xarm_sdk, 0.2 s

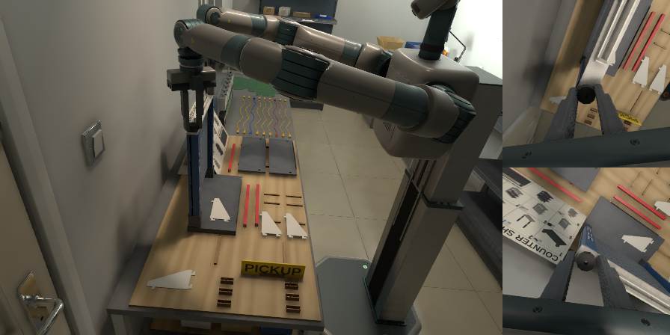R 753 -166 430, 0 0 -100, -42 91 0, 38. L 748 154 429, 0 0 -100, -85 -53 0, 28. Base. Camera 550 1064 861, 1 -85 -53, -100 -6 7
right.set_servo_cartesian([752.8, -166.3, 429.9, -179.9, -0.1, -155.5])
right.set_gripper_position(251)
left.set_servo_cartesian([748.3, 154.2, 428.9, 179.9, 0.1, -57.8])
left.set_gripper_position(187)
base.move(0.0, 0.0, 0.0)

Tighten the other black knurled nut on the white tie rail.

right.set_servo_cartesian([752.6, -166.3, 429.9, -180.0, -0.1, -155.4])
right.set_gripper_position(0)
left.set_servo_cartesian([748.6, 154.2, 428.8, 180.0, 0.1, -57.9])
left.set_gripper_position(0)
base.move(0.1, 0.0, 0.0)
